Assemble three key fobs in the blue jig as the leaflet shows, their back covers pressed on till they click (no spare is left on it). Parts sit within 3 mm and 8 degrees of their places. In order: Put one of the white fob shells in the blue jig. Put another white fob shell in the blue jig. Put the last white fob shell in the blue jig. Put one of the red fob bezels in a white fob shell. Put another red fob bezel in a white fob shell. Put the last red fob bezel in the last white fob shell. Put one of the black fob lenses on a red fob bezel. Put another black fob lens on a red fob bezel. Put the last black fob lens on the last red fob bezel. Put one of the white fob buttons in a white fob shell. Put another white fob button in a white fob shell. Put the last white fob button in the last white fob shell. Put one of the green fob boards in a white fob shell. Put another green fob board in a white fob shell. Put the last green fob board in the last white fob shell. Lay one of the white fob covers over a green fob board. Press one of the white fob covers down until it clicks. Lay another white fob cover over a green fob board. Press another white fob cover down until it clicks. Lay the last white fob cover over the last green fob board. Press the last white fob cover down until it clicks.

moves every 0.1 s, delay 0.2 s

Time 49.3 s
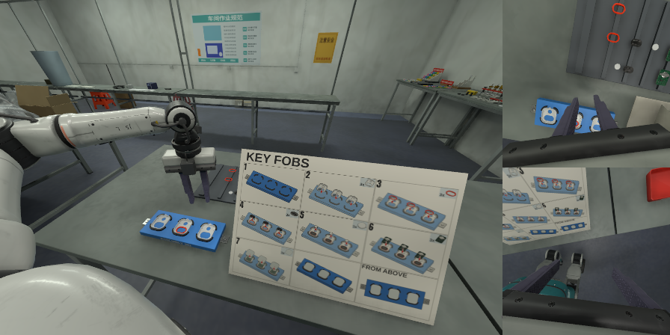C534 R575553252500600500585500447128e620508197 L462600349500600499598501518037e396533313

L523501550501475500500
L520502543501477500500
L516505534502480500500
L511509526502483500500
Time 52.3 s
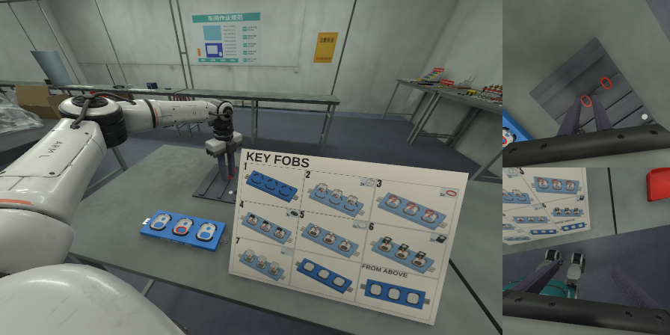C534 R575552252500600500585500447128e620508197 L478605384500600500568500574027e426529330

L492495444
L491500439
L490501439
L491500439
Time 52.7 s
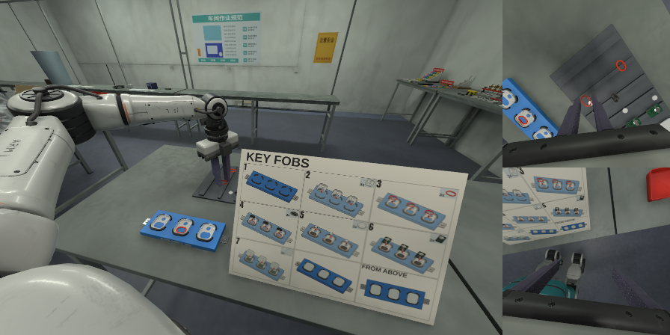C534 R575552252500600500585500447128e620508197 L475599365500600501568499573027e413526323

L491500440
L492502445
L493504453
L495508464
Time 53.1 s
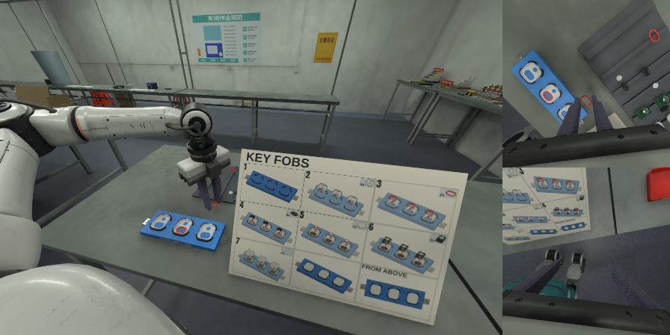C534 R575552252500600500585500447128e620508197 L471599339500600501568499573027e399530316

L497512474
L498514486
L499512496
L500507500
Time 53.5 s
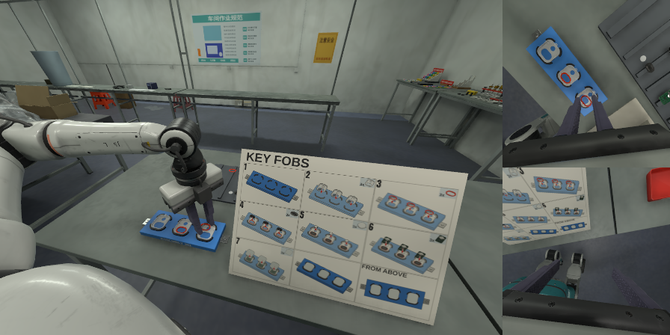C534 R575552252500600500585500447128e620508197 L469603322500600501568499574027e394534312

hold
L500500500
hold
hold
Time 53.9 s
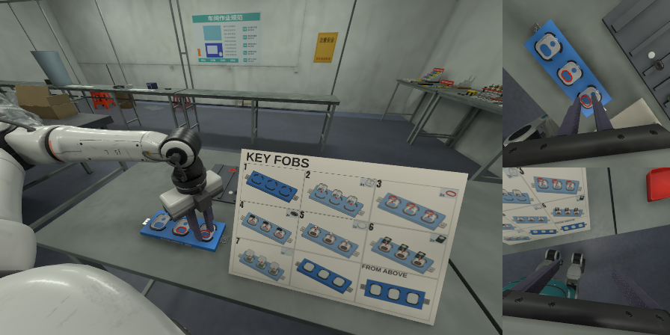C534 R575552252500600500585500447128e620508197 L469606321500600500568500574027e394535312

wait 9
L500502500500499500500
L500503501
hold
L500501500500500500505
hold
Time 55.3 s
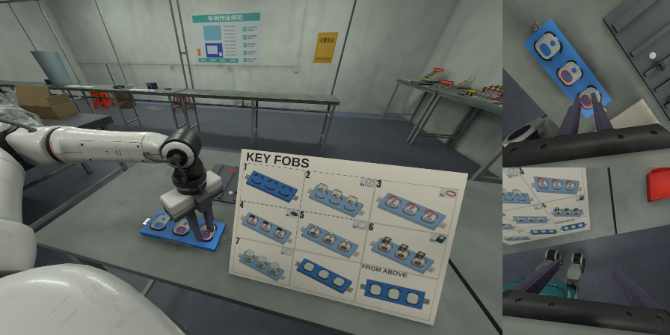C534 R575552252500600500585500447128e620508197 L469607321500600500567500574027e394535312

hold
hold
hold
hold
L500499500
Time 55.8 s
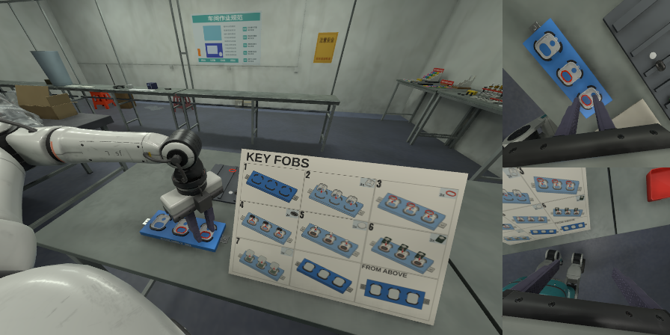C534 R575552252500600500585500447128e620508197 L469607321500600500567500574032e394535312

L500492500
L500486504500501500513e500493499
L499484518500506500500
L499485534500513500500
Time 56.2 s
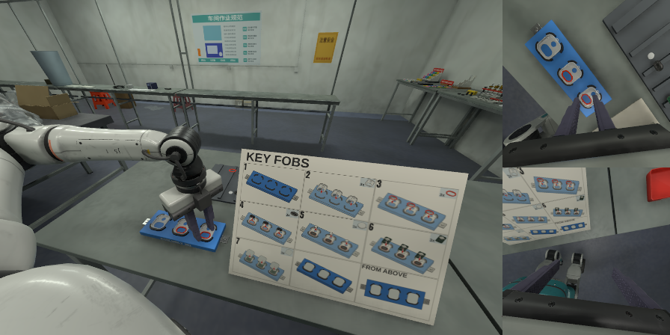C534 R575552252500600500585500447128e620508197 L469605321500600500567500574032e394535312

L499492549500517500500
L499498558500519500500
L501500561500522500500
L505500561501523500500e525490517
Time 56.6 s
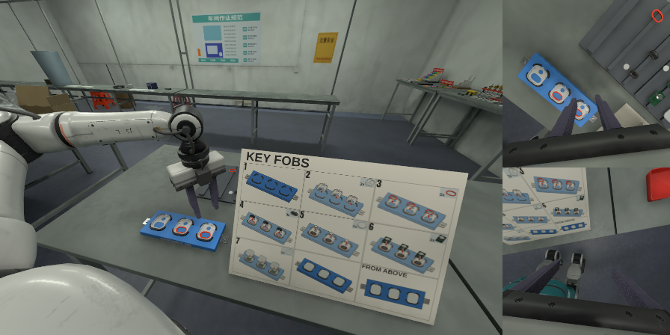C534 R575552252500600500585500447128e620508197 L468600339500600499581500559045e396532313

L508500561502523500500e531489519
L510500561502524500500e536493520
L512501561501524500500e542498521
L514501559501523500500e547501520
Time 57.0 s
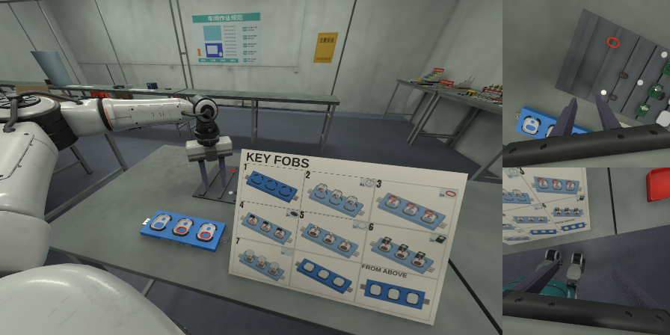C534 R575552252500600500585500447128e620508197 L470600366500600499596500527045e408528321

L516501553501521500500e550501516
L517502547502520500500e552506514
L514505538502517500500
L510509528501513500500
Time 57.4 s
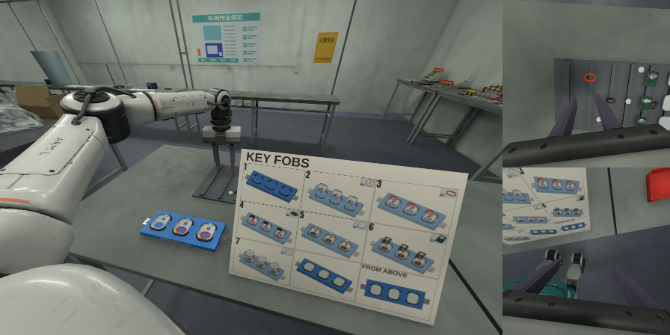C534 R575552252500600500585500447128e620508197 L477600390500600499600500493045e429528330

L506511516501507500500
L503511505
L500507501
hold
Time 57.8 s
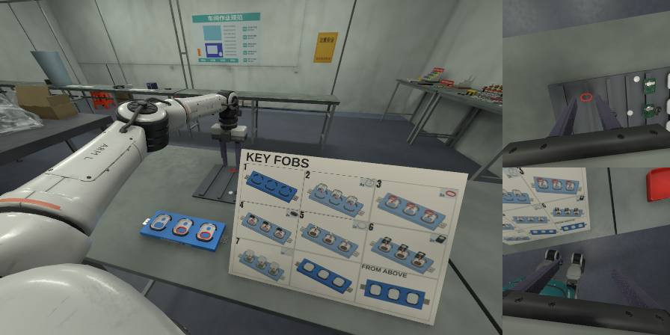C534 R574553252500600500585500447128e620508197 L480603400500600499597500478045e447533333

L500501500501500500500
hold
hold
hold
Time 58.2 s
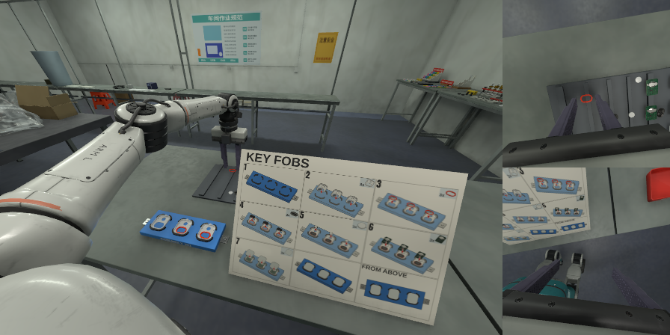C534 R575553252500600500585500447128e620508197 L480605400500600500597500477045e446534333

hold
L500504500
L501509501
L501510501
L500507500500500500486
L500504500
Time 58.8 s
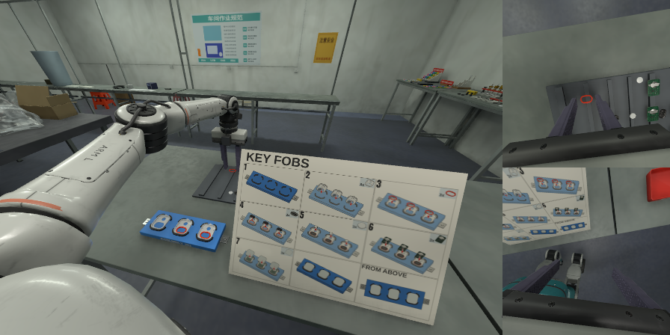C534 R575553252500600500585500447128e620508197 L480607400500600500597500478045e446535333

hold
hold
hold
L500500499500500500497
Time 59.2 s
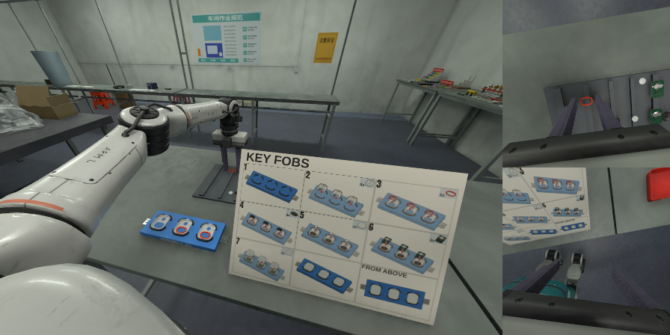C534 R575553252500600500585500447128e620508197 L481609400500600500597500478039e446536333

hold
L499500500
L499500501500500500496
L500500500500500500508
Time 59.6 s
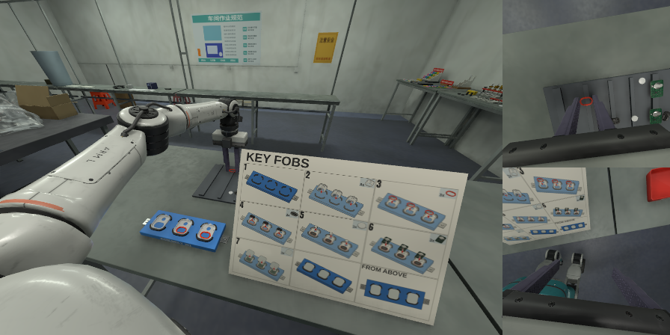C534 R575553252500600500585500447128e620508197 L481609400500600500597500478032e446536333

L501499500
L500491500
L498484498
L490481487
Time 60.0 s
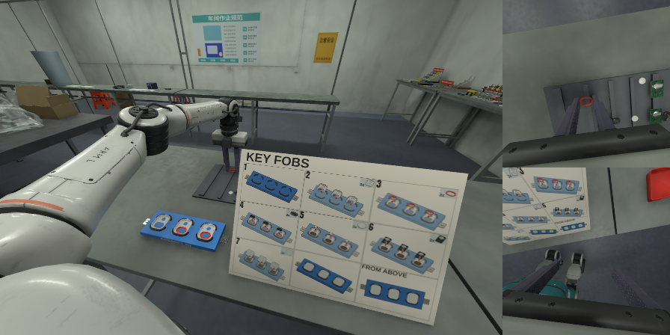C534 R575553252500600500585500447128e620508197 L480609400500600500597500478032e446536333

L482482475
L475487464
L470495455
L466500450
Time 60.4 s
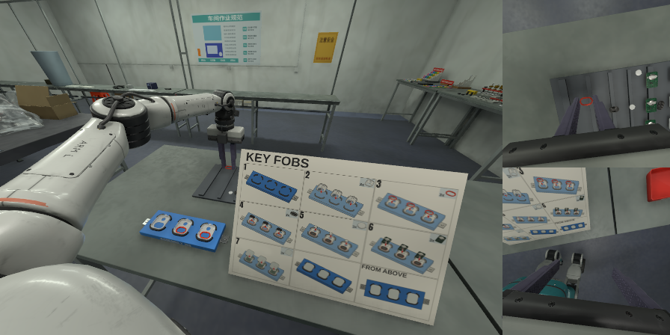C534 R575553252500600500585500447128e620508197 L476601395500600501597500478032e435530332

L464501447
L463500446
L463500446
L462501445
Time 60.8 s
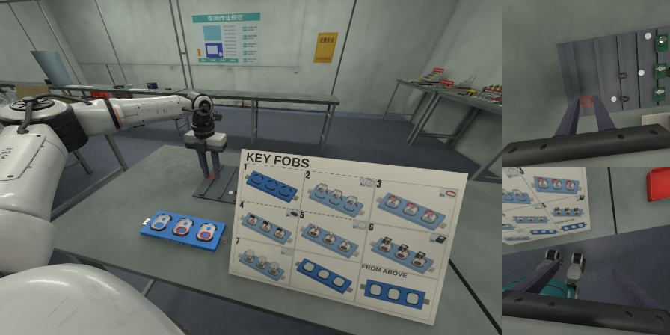C534 R575553252500600500585500447128e620508197 L462600373500600502597500478032e407530321

L462500446
L464500449
L467502452e473532456
L472506460
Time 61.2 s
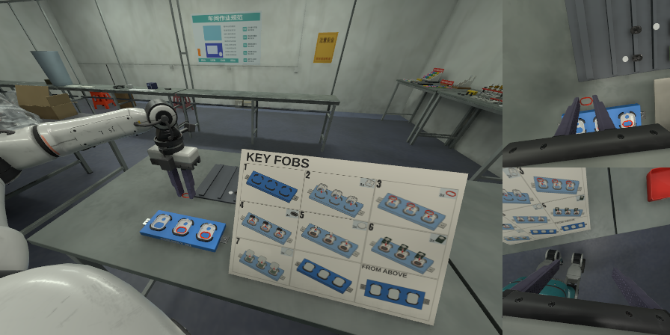C534 R575553252500600500585500447128e620508197 L446600349501600502597500478032e386540303

L479511470
L486514481
L494514492
L498510498
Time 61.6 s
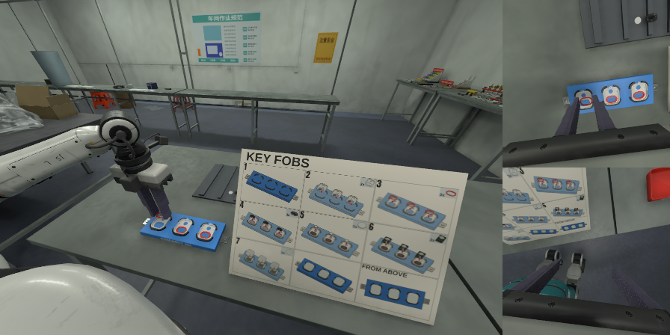C534 R575552252500600500585500447128e620508197 L434602332500600501597500478032e377553285

L500505500
hold
hold
hold
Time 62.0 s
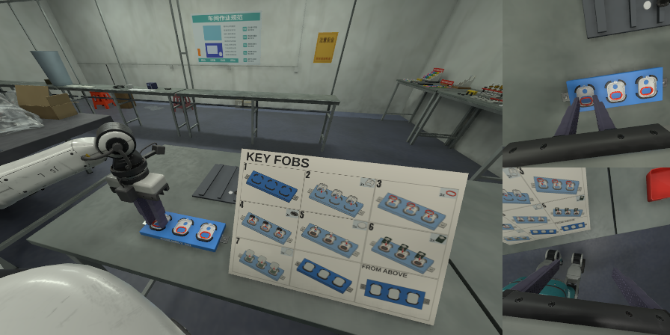C534 R575552252500600500585500447128e620508197 L432606329500600500597500478032e376554282

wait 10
L500501500
hold
L500501500
L500501500500500500510
L500500500500500500506
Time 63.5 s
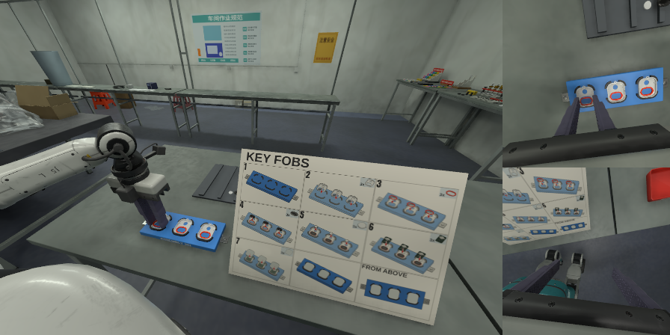C534 R575552252500600500585500447128e620508197 L432607330500600500597500478032e376554282

hold
hold
hold
hold
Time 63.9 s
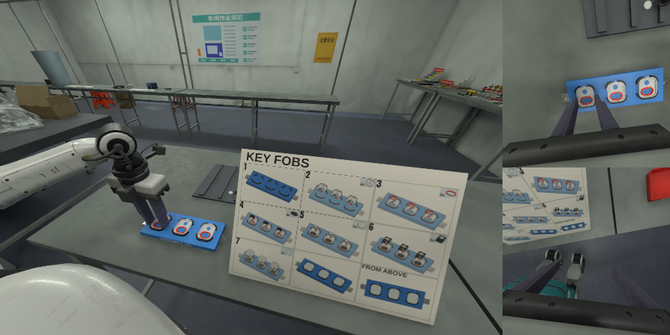C534 R575552252500600500585500447128e620508197 L432607330500600500597500478042e376554282

L500499500
L500493501
L502486503
L513484511
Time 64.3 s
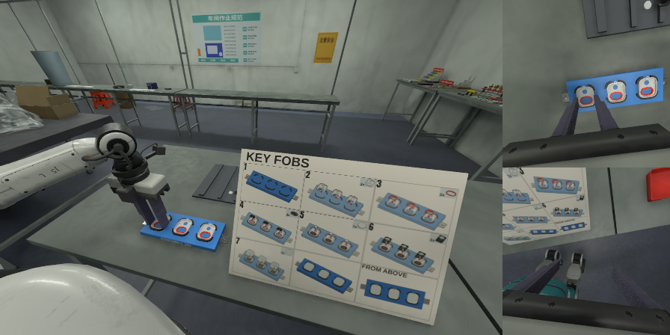C534 R575552252500600500585500447128e620508197 L432607330500600500597500478038e376554282

L526486521500500500503
L537492531
L543497536
L546499539
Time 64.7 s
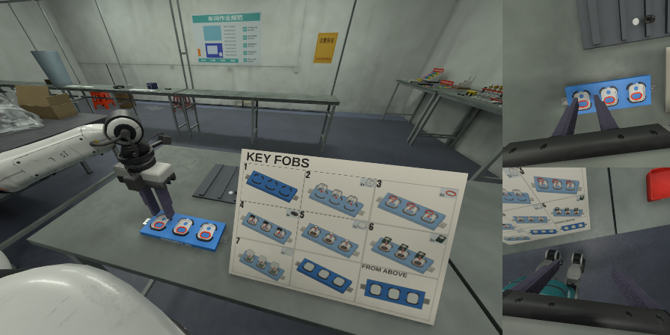C534 R575552252500600500585500447128e620508197 L438600335500600500597500478038e379548291

L547500539e541469542
L546500539e545470537
L546499540e548478533
L546501540e551486530
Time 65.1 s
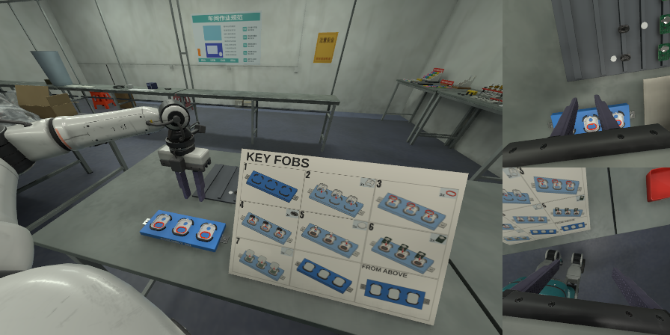C534 R575552252500600500585500447128e620508197 L458600351500600499597500478041e395534312

L545501539e551491525
L541500535e549495520
L536501531e545499515
L529505525e538502511
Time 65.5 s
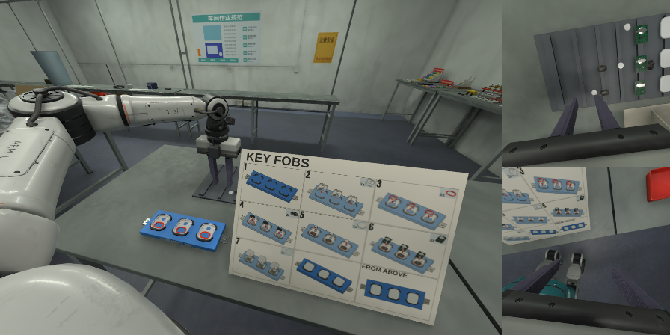C534 R574552252500600500585500447128e620508197 L478600369499600499597500478041e418526326

L521508519
L511510511
L503510504
L500506501
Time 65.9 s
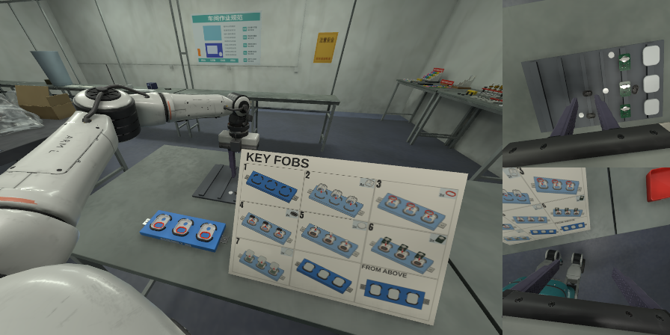C534 R574553252500600500585500447128e620508197 L492602380500600499597500478041e435527331

L499502501
hold
hold
hold
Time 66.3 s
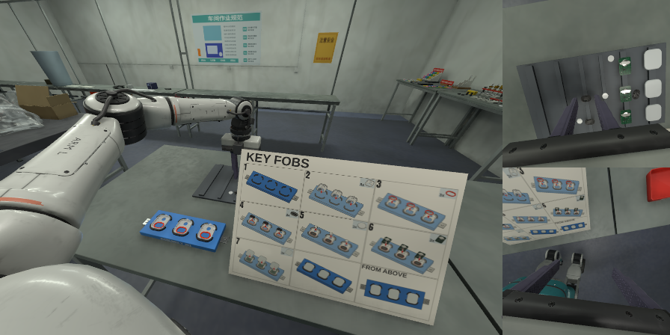C534 R575553252500600500585500447128e620508197 L492605381500600500597500478041e436528332

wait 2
L500504500
L500509500
L500510500
L500508500500500500485
L500504500
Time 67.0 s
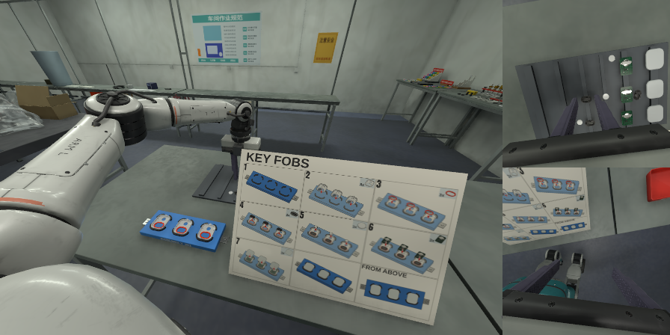C534 R575553252500600500585500447128e620508197 L492606381500600500597500478041e436529332

hold
hold
hold
hold
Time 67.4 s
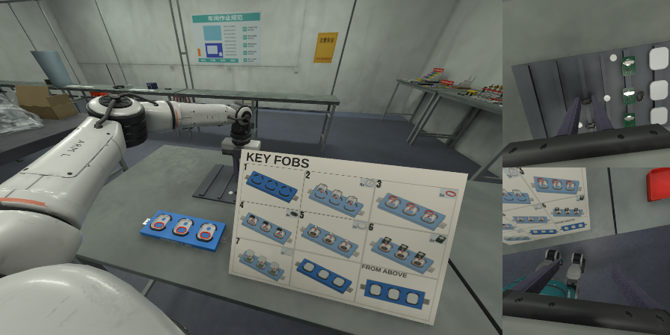C534 R575553252500600500585500447128e620508197 L492609381500600500597500478027e436530332

L500499500
L500492500
L498484497
L489480485
L479482472
L469489460
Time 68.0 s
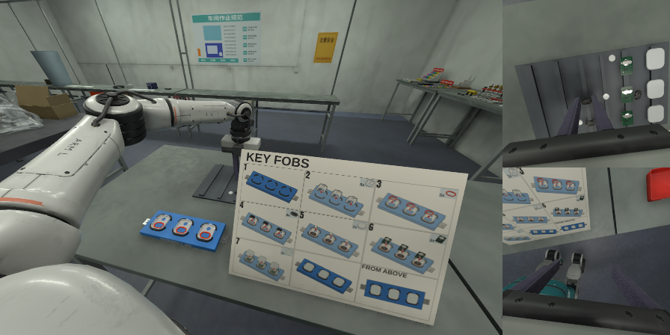C534 R575553252500600500585500447128e620508197 L492605380500600500597500478027e435529331

L463496452
L461500449e448504476
L461501448
L461500448
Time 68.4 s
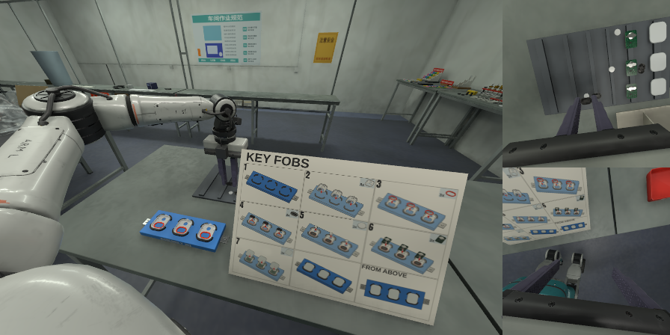C534 R575553252500600500585500447128e620508197 L480600364500600501597500478027e415527325

L461500449
L463502452
L468503457
L475507467
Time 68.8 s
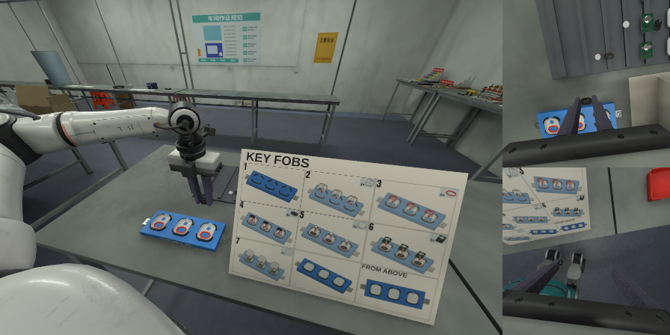C534 R575552252500600500585500447128e620508197 L463599341501600501597500478027e393534311

L482512477
L490514487
L496513496
L499508500
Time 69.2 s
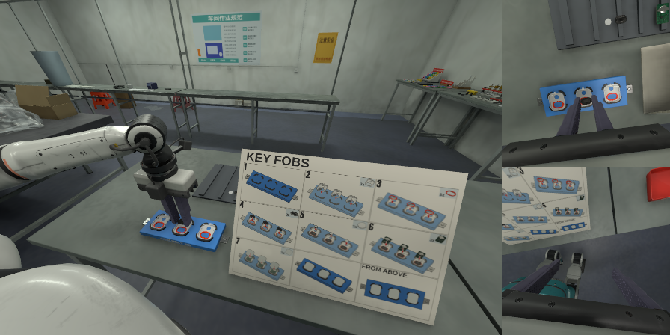C534 R575552252500600500585500447128e620508197 L451602326501600501597500478027e382544297

hold
hold
hold
hold
hold
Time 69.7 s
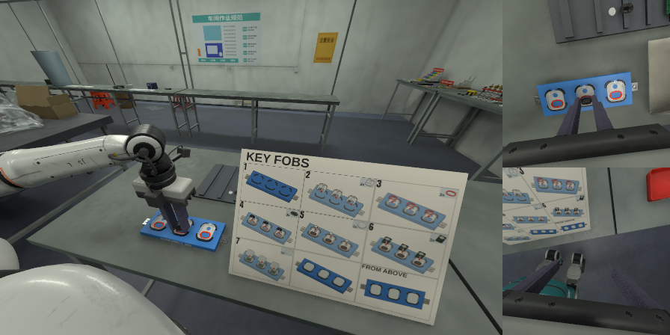C534 R575552252500600500585500447128e620508197 L450606325500600500597500478027e381545296

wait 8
L500502500
L500503500500499500500
hold
L500501500500500500505
hold
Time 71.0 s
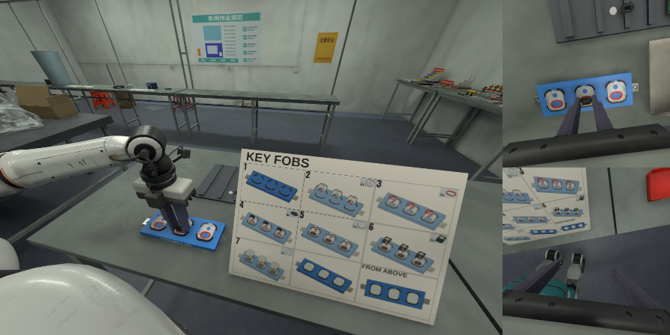C534 R575552252500600500585500447128e620508197 L450607325500600500598500478027e381545296

hold
hold
L500499500
L500493500
L499486503500501500507
